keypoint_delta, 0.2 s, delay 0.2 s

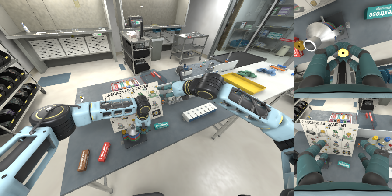R 110 316 418, -42 57 70, 86 0 51, 83, tips 19 -50 131, 19 49 131, -19 49 131, -19 -49 131. L -22 548 314, 0 100 1, 100 0 8, 0, tips 19 5 131, 19 -7 131, -19 -5 130, -19 7 130. Base. Camera 697, 0 68 74, 100 0 0

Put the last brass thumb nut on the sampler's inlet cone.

R500500500504500502497500497t500500500i500500500m500500500r500500500 L495501515499500500499500498t499491495i500513494m500510495r500490495 B500500500
